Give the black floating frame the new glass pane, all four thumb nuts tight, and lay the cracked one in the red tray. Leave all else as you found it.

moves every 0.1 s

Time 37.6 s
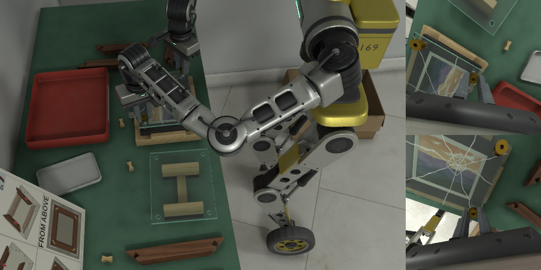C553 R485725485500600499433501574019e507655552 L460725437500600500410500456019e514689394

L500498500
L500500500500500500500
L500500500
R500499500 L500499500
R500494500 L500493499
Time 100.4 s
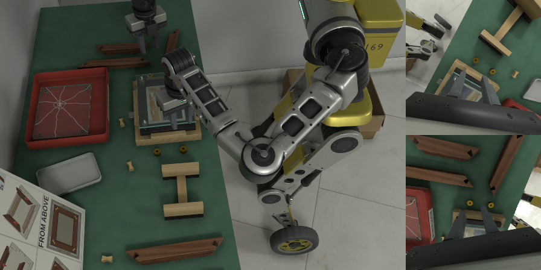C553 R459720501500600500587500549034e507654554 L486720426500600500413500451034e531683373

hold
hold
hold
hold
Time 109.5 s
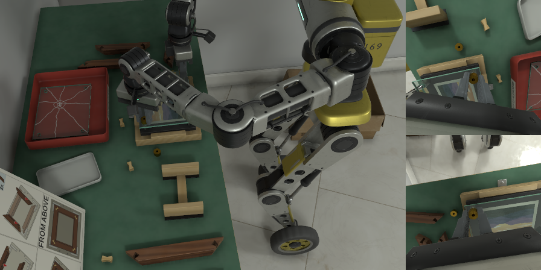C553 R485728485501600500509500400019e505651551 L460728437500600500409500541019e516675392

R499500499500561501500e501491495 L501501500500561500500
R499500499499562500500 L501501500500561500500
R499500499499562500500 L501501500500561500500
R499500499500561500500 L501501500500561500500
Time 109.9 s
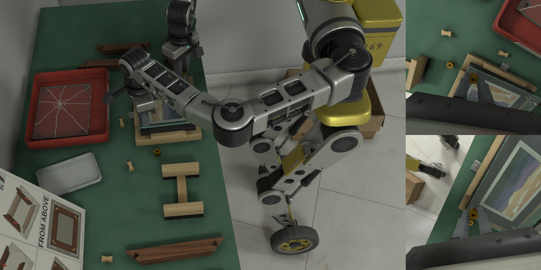C553 R485728485500600500428500431019e506648549 L460728437500600500475500597019e516674392

R499500500500557500510e502489495 L501501500500557500510
R499500500500536501509 L501501500500536500509
R500500500500514500500
L499500499500502500500
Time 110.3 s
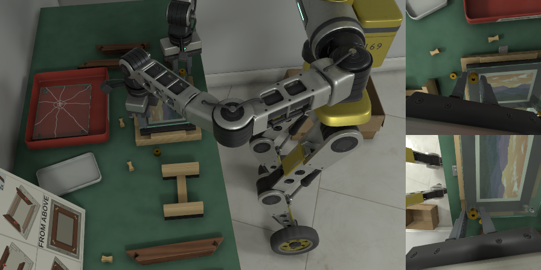C553 R485728485500600500405500468028e506645548 L460728437500600500518500598028e516674392

R500500500500496500500 L499500500500496500500
R500500500500475500500 L500499500500475500500
R500500500500453500500 L500499500500453500500
R500500500500442500500 L500500500500442500500
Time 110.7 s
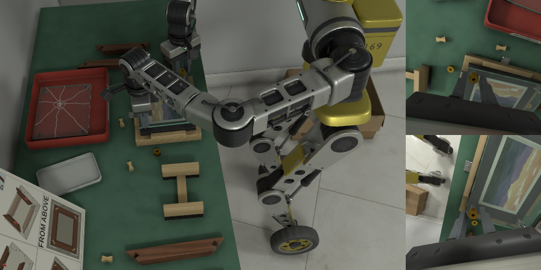C553 R485728485500600500429500429028e506646549 L460728437500600500473500596028e516674392

R500500500500439500500 L500501500500439500500
R500500500500439500500 L500500500500439500500
R500500500500439501500 L500500500500439500500
R500500500500439501500 L500500500500439500500
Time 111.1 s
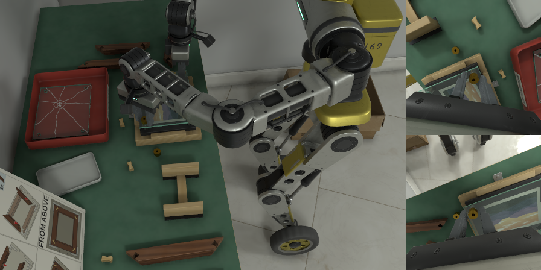C553 R485728485500600500500500400028e505650550 L460728437500600500413500549028e516675392

R500500500500439500500e499505500 L500500500500439500500
R500500500500440500500 L500500500500440500500
R500500500500440500500 L500500500500440500500
R500500500500439500500 L500500500500439500500
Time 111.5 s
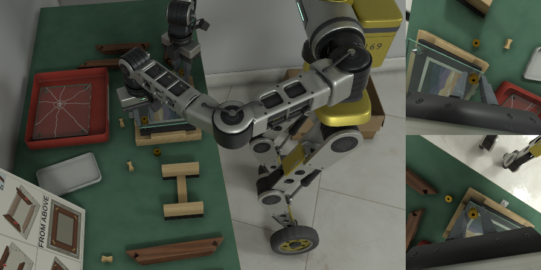C553 R485728485500600500584500446028e505653551 L460728437500600500412500453028e516676392

R500500500500439500500 L500500500500439501500
R500500500500439500500e500502501 L500500500500439500500
R500501500500439500500 L500500500500439500500
R500500500500440500500 L500500500500439500500
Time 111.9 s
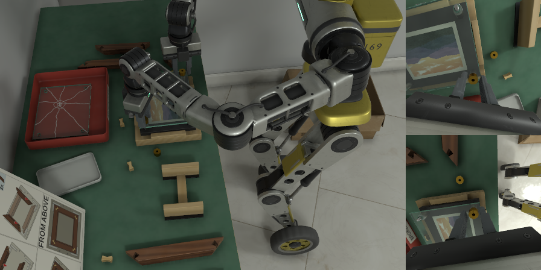C553 R485728485500600500598500521028e505655552 L460728437500600500471500404028e516678392

R500500500500440500500 L500500501500440500500
R500500500500439500500 L500500500500440500500
R500500500500439500500 L500500500500439500500
R500500500500439500500e500501501 L500500500500439500500
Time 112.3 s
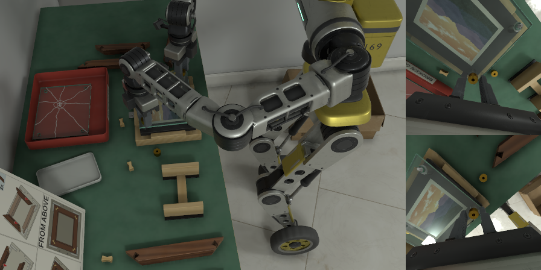C553 R485728485500600500535500594028e505657553 L460728437500600500565500424028e516679393

R500500500500439500500 L500500500500440500500
R500500500500440500500 L500500500500440500500
R500500500500440500500 L500500500500439500500
R500500500500439501500 L499500500500439500500
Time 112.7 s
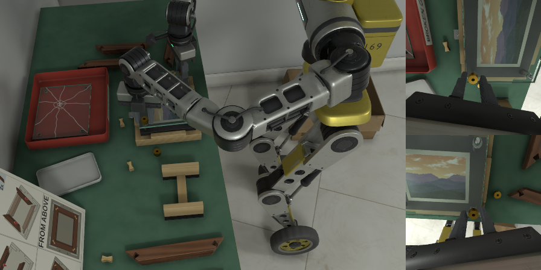C553 R485728485500600500449500586028e504658553 L460728437500600500600500503028e516681393

R500500499500443500472 L499500500500443500472
R500500500500464500500e500498499 L500500500500464500500
R500500500 L500500500500486500500
R500500500500498500500
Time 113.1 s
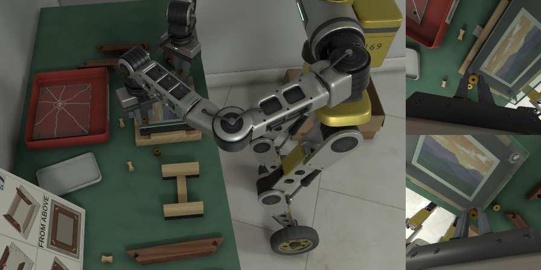C553 R485728485500600500418500557019e504658553 L460728437500600500589500545019e516682394

R500500500500504500500 L500500500500504500500
R500500500500525500500 L500500500500525500500
R500500500500547500500 L500500500500548500500
R500500500500558500500 L500500500500559500500
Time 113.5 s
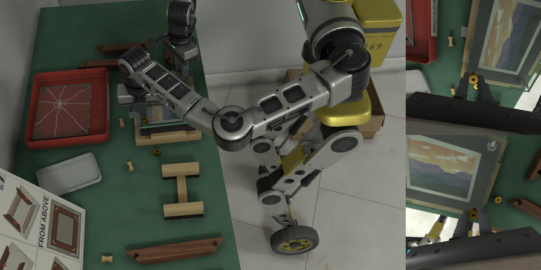C553 R485728485500600500451500587019e504658553 L460728437500600500600500500019e516681393

R500500500500560500500 L500500500500561500500
R501500500500561500500 L500500500500561500500
R501500500500561500500e500494497 L500500500500560500500
R501500499500561500500 L500500500500560500500
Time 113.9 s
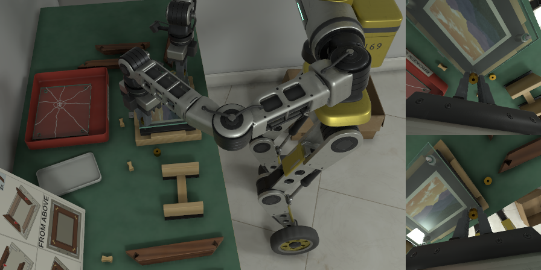C553 R485728485500600500538500593019e505657553 L460728437500600500563500422019e516679393

R500500499500561500500 L500500500500561500500
R500500499500561500500 L500500500500561500500
R500500499500560500500e500495497 L500500500500561500500
R500500499500560500500 L500500500500561500500
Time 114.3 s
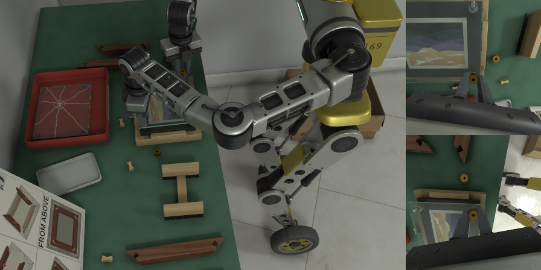C553 R485728485500600500596500529019e505655552 L460728437500600500479500402019e516677392

R499500499500561500500 L500500500500561500500
R499500499499561500500 L500500500500561500500
R499500499499561500500e501493498 L500500500500561500500
R499500499499561500500 L500500500500560500500
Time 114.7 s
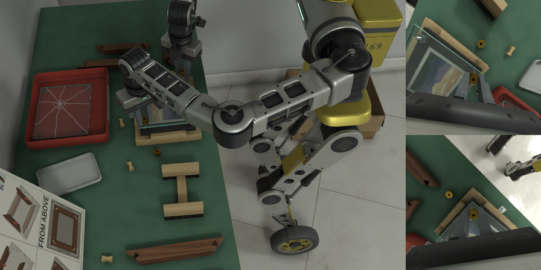C553 R485728485500600500583500444019e505653552 L460728437500600500411500455019e516676392

R499500499500561500500 L500500500500560501500
R498500499500561500500 L500500500500561501500
R498500499500561500500 L500500500500561500500
R498500499500561500500e501491497 L500500500500561500500
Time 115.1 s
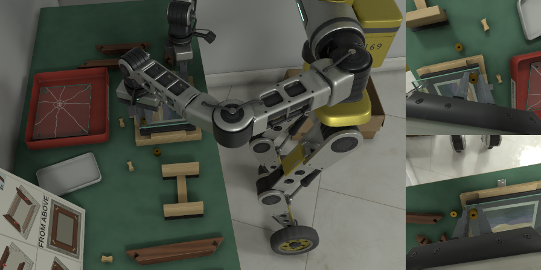C553 R486728485501600500508500400019e505651551 L460728437500600500409500541019e516675392

R498500499500561501500 L500500500500561500500
R498500500500561501500 L500500500500561500500
R498500500500560501500 L500500500500561500500
R498500500500560500500 L500500500500561500500
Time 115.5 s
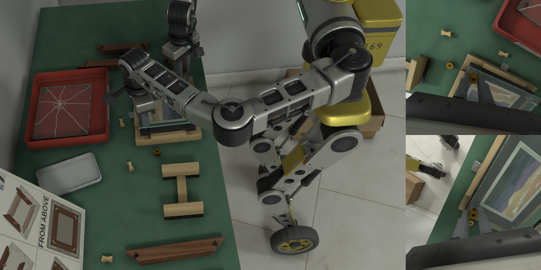C553 R485728485500600500436500423019e506648549 L460728437500600500464500593019e516674392

R498500500500557500510 L500500500500556501510
R499500500500537500509e502492496 L500500500500536501509
hold
R500500500500502500500
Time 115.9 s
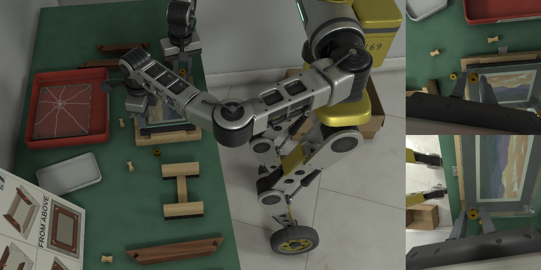C553 R485728485500600500405500468028e506645548 L460728437500600500518500598028e516674392

L500500500
hold
hold
R500500500500475500500 L500500500500476500500
R500500501500450500500 L500500500500451499500
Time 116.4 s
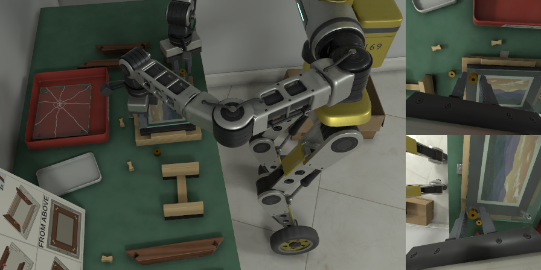C553 R485728485500600500410500456028e506646548 L460728437500600500505500600028e516674391

R500500501500440500500 L500500500500440499500
R500500500500440501500 L500500500500439500500
R500500500500439501500 L500500500500439501500
R500500500500439500500 L500500500500439500500
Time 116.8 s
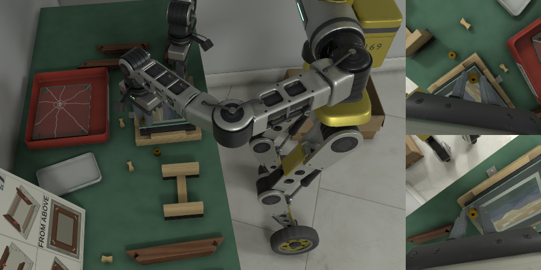C553 R485728485500600500478500403028e505650550 L460728437500600500426500567028e516674392

R500500500500440500500e499504501 L500500500500439500500
R500500500500440500500 L500500500500440500500
R500500500500439500500 L500500500500440500500
R500501500500439500500 L500500500501439500500
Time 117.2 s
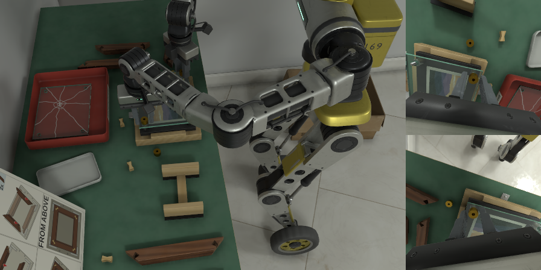C553 R485728485500600500570500429028e505652551 L460728437500600500404500473028e516675392

R500500500500439500500 L500500501500439501500
R500500500500439501500 L500500500500439500500
R500500500500439500500e500502501 L500500500500440500500
R500501500500440500500 L500500500500439500500
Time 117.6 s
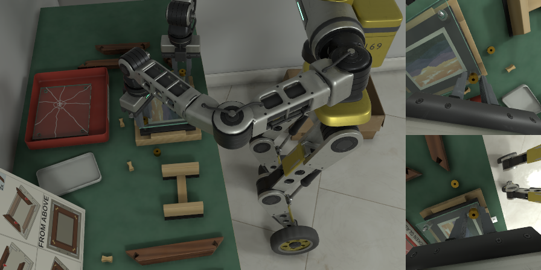C553 R485728485500600500600500499028e505655552 L460728437500600500450500413028e516677392

R500500500500440500500 L500500500500439500500
R500500500500439500500 L500500500500439500500
R500499500500439500500 L500500500500440500500
R500500500500439500500 L500500500500440500500
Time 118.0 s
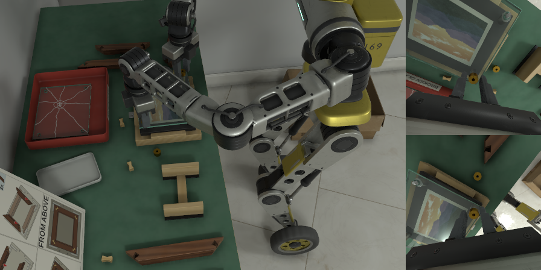C553 R485728485500600500555500584028e504657552 L460728437500600500546500411028e516678393

R500500500500439500500e500500500 L500500500500439500500
R500500500500440500500 L500500500500439500500
R500500500500440500500 L500500500500439500500
R500500500500439500500 L500500500500439500500
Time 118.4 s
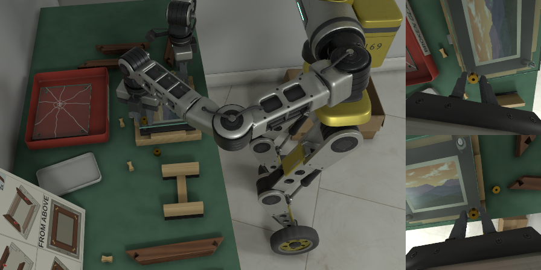C553 R485728485500600500481500598028e504658553 L460728437500600500595500470028e516680393

R500500500500439500500 L500500500500440500500e501508502
R500500500500443500472 L500500500500444500472
R500500500500464500500 L500501500500464500500
L500501500500486500500
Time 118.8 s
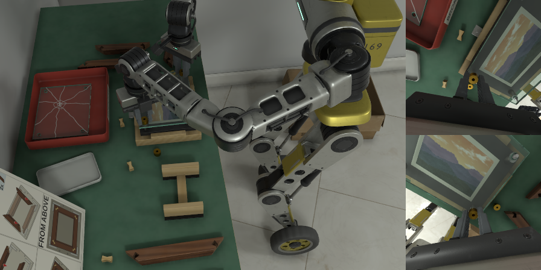C553 R485728485500600500418500557019e504659553 L460728437500600500590500544019e517682394

hold
R500500500500504501500 L500501500500504500500
R500500500500525500500 L500501500500525500500
R500500500500547500500e500495498 L500501500500548500500
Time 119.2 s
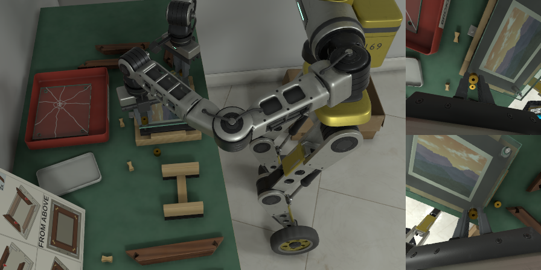C553 R485728485500600500434500575019e504659553 L460728437500600500598500522019e516682394

R500500500500558500500 L500501500500559500500
R500500500500560500500 L500501500500560500500
R500500500500561500500 L500501500500561500500
R500500500500561500500e500496498 L500501500500561500500
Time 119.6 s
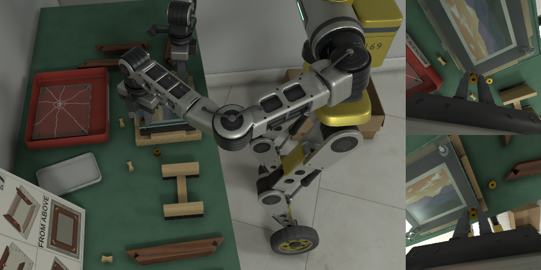C553 R485728485500600500516500599019e504658553 L460728437500600500578500438019e516680393

R500500499500561500500 L500501500500561500500
R500501499500560500500 L500501500500561500500
R500500499500560500500e500495497 L500501500500561500500
R500500499499561500500 L500501500500560500500
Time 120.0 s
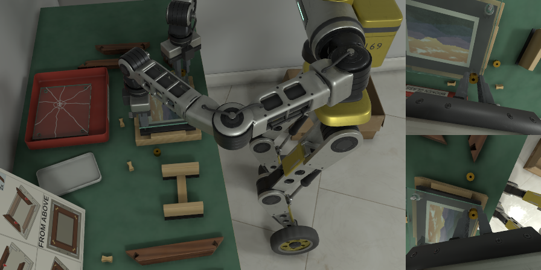C553 R485728485500600501587500550019e505656552 L460728437500600500501500400019e516678393

R500500499499561500500 L500501500500560500500
R500500499499561500500 L500501500500561501500
R500500498499561500500e500494496 L500501500500561501500
R499500498499561500500 L500501500500561500500
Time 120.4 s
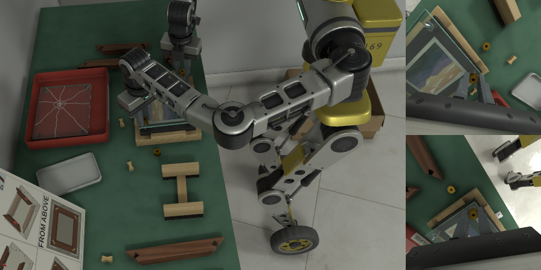C553 R485728485500600501597500474019e505654552 L460728437500600500431500428019e516677392

R499500498499561500500 L500501500499561500500
R499500499499560500500 L500501501499561500500
R499500499499560500500e501493497 L500501501500561500500
R499500499499561500500 L500501501500561500500
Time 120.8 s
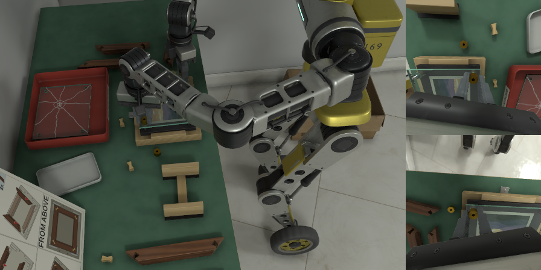C553 R485728485500600500530500405019e505652551 L460728437500600500402500520019e516675392

R499500499500561500500 L500501500500561500500
R498500499500561500500 L500501500500561500500
R498500499500561501500 L500501500500561500500
R498500500500561501500e501491496 L501501500500560500500
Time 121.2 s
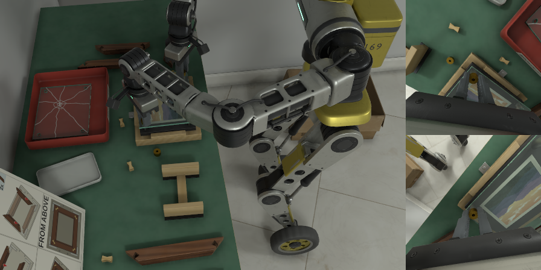C553 R485728485500600500445500417019e505649550 L460728437500600500454500589019e516674392

R499500500500561500500 L501501501500560500500
R499500500500557500510 L501501500500557500510
R499500500500536500509 L500501500500537500509
L500500500
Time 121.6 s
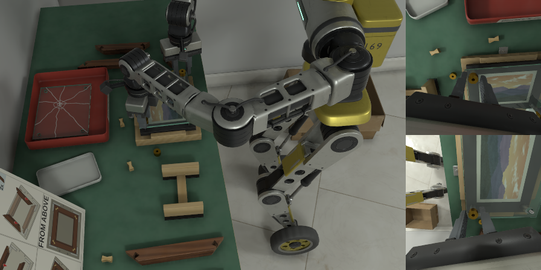C553 R485728485500600500405500467028e506646548 L460729437500600501518499598028e516674392

R500500500500502500500
R500500500500496500500 L500499500500496500500
R500500500500475500500 L499500499500475500500
R500501500500453500500 L499500500500452500500
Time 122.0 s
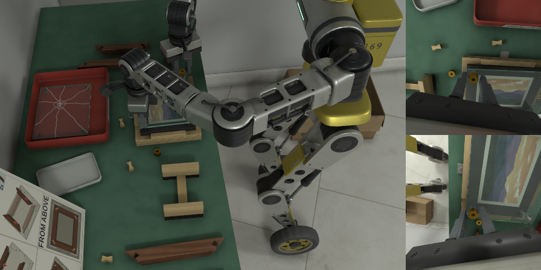C553 R485728485500600500416500446028e506647549 L460728437500600500494500600028e516674392

R500501500500442500500e499506502 L500500500500441500500
R500500501500439500500 L500500500500440500500
R500500500500439501500 L500500500500440500500
R500500500500439500500 L500500500500439500500
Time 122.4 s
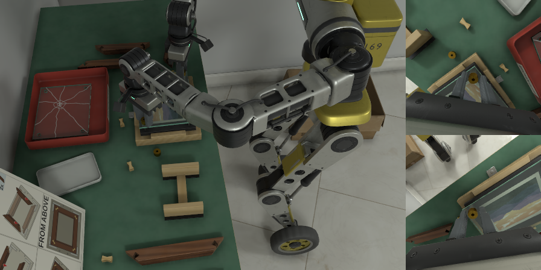C553 R485728485500600500489500401028e505650550 L460728437500600500419500558028e516675392

R500500500500439500500 L500500500500439500500
R500500500500440500500 L500500500500439500500
R500500500500440500500e500503502 L500500500500439500500
R500500500500439500500 L500500500500439500500
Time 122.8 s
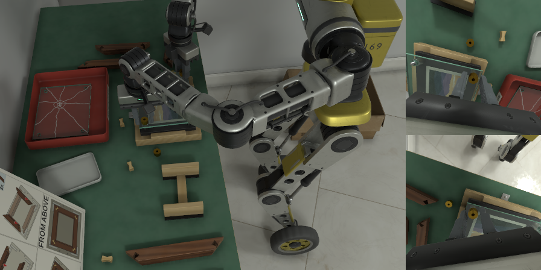C553 R485728485500600500570500428028e505653551 L460728437500600500404500473028e516676392

R500500500500439500500 L500500500500440500500
R500501500500439500500 L500500500500440500500
R500500500500439500500 L500500500500439501500
R500500500500440500500e500503502 L500500500500439501500
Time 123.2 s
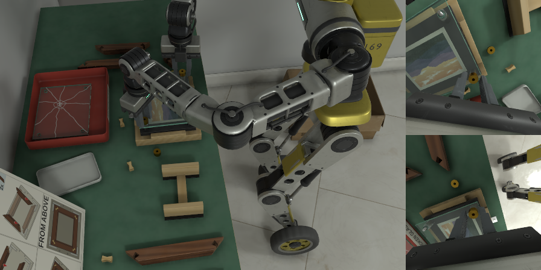C553 R485728485500600500600500510028e505655552 L460728437500600500460499408028e516677392

R500500500500440500500 L500500500500439500500
R500500500500439500500 L500500500501439500500
R500500500500439500500 L500500501500440500500
R500500500500439500500 L500501500500440500500
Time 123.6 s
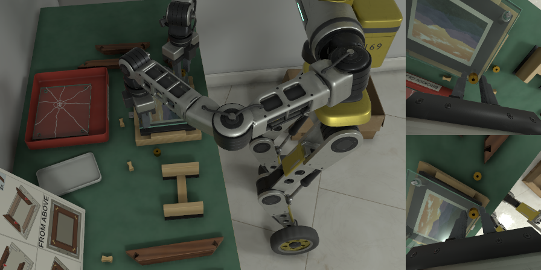C553 R485728485500600500555500584028e504657552 L460728437500600500546500411028e516678393

R500500500500439500500e500500500 L500500500500439500500
R500500500500440500500 L500500500500439500500
R500500500500440500500 L500500500500439500500
R500500500500439500500 L500500500500439500500
